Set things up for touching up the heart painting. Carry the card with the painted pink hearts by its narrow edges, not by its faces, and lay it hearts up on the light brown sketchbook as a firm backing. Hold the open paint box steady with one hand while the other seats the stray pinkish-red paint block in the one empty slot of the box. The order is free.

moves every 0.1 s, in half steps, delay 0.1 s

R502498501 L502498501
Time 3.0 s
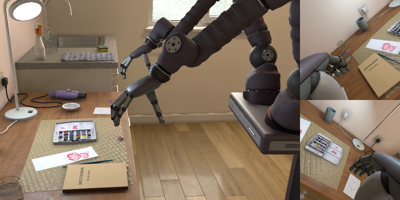C520 R491607617500600500400500496114t515476637i521609641m504609641r487610636l472611618e595500631 L497601478500600500600500504114t515524637i521391641m504391641r487390636l472389618e604498477

R503502499 L502502501
R503514499e498516499 L502514501e498516499
R503530499e498532499 L503530499e498532499
R502548501e498548499 L503548499e497548501
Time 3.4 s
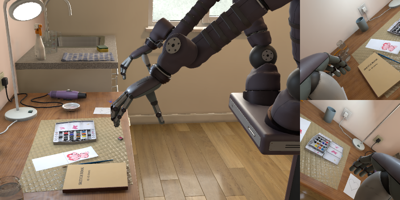C520 R491608617500600500400500496114t515476637i521609641m504609641r487610636l472611618e595500631 L497602478500600500600500504114t515524637i521391641m504391640r487390636l472389618e603498477

R502560501e494556500 L502560501e495554502
R502562501e494558500 L502562501e495556502
R503562499e496556500 L502560501e495556502
R503554499e497554501 L502554501e497554501
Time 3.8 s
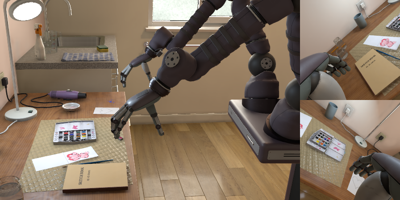C520 R491618617500600500400500496114t515476637i521609641m504609641r487610636l472611618e594509631 L497613478500600500600500504114t515524637i521391641m504391640r487390636l472389618e603507477

R503550499e498552499 L502550501e500552500
R502550501e498552499 L502550501e500552500
R502550501e500552500 L502550501e500552500
R503550499e500552500 L502548501e500552500
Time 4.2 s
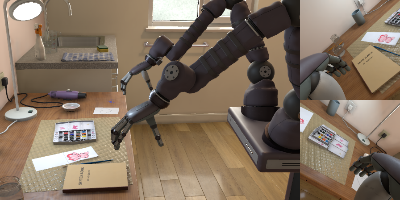C520 R491628617500600500400500496114t515476637i521609641m504609641r487610636l472611618e594518631 L497622478500600500600500504114t515524637i521391641m504391640r487390636l472389618e603516477

R503548499e500552500 L502548501e500552500
R503542499e504550500 L503540499e504552500
R502528501e504540500 L503528499e505542498
hold
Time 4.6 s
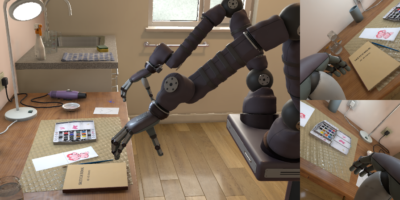C520 R491636617500600500400500496114t515476637i521609641m504609641r487610636l472611618e594527631 L497630478500600500600500504114t515524637i521391641m504391641r487390636l472389618e603525477

hold
hold
L502500501
hold
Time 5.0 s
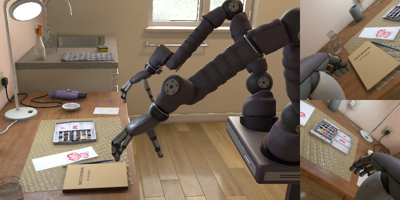C520 R491637617500600500400500496114t515476637i521609641m504609641r487610636l472611618e595530631 L497631478500600500600500504114t515524637i521391641m504391640r487390636l472389618e604528477

hold
hold
Li501500500r500508501l500501501
Li502500500m501500500r500539496l499523508
Li502500500m502500500r502566471l501561499
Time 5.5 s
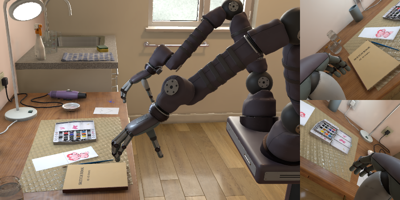C520 R491637617500600500400500496114t515476637i521609641m504609641r487610636l472611618e595530631 L497631478500600500600500504114t515524637i522391641m504391640r487395637l472390619e604528477

Lr504565446l505577466
Li501500500r503537447l506552440
Lr502511469l504517452
Ll502499478
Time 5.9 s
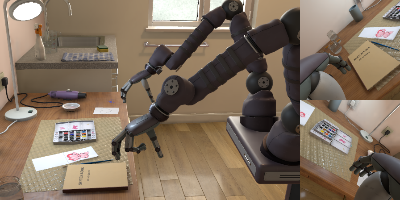C520 R491637617500600500400500496114t515476637i521609641m504609641r487610636l472611618e595530631 L497631478500600500600500504114t515525637i523391641m506391641r491469581l477472576e604528477

Lr500500493l501499494
R500500496 L497500503500502500500t500491502i500510500m500510500r500499494l501498495
R496500488500498500500 L490500509499506502500t500491503i500504501m500505500l500499496
R493500475500496500500 L475502520497512503500t500496502i500502500l500499498
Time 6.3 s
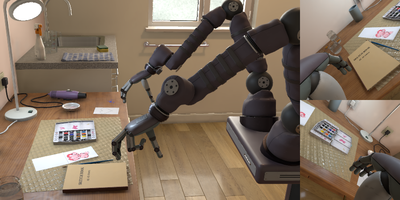C520 R491637617500600500400500496114t515476637i521609641m504609641r487610636l472611618e595530631 L497631478500600500600500503109t515521638i524397641m506396641r491468571l478469563e604528477

R485502462501492498500 L459506533494520504500t500494502i500502500m500502500r500500499
R479502444501490498500 L440510547492530503500t500480505i499512501m500512500r500500497l500499498
R471504428501486496500 L426510556491536505500t500499499i500504499m500504500r500501500l500500501
R466506413501484496500 L416512563491540505500t500496500i500502500m500503500r499500500l500500501
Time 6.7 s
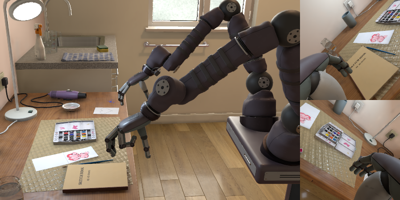C520 R488637610501600500400501492114t515476637i521609641m504609641r487610636l472611618e591531629 L489632484498600497600501490088t515506643i523403642m506404641r491468569l478468561e598530477

R463506405501482496500 L413512566491542507500t500483500i500508500m500509499r500499498l500500498
R461506403501482496500 L412512568491544507500t500504499i500501500m501500500r500499500l499500500
R461506403500482496500 L412512568491544507500t500512496i500497499m500495500r500500501l500500501
R461506403500482496500 L412510568493544508500t500516496
